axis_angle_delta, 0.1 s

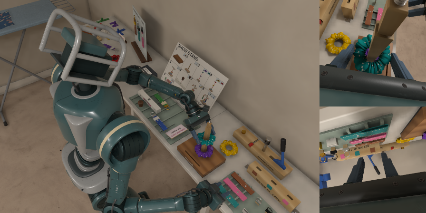R 356 -443 875, 86 -1 -51, 1 100 -1, 40. L 459 -218 919, -1 -74 -67, -100 1 0, 83. Base. Camera -159 -713 1932, 40 56 -72, 81 -58 -1

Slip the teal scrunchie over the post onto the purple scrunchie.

right position: 0.0 0.0 0.0
left position: 0.0 0.0 -2.9; rotation: 0.12 -0.88 0.46 0.1; gripper: 8.3
base: 0.0 0.0 0.0
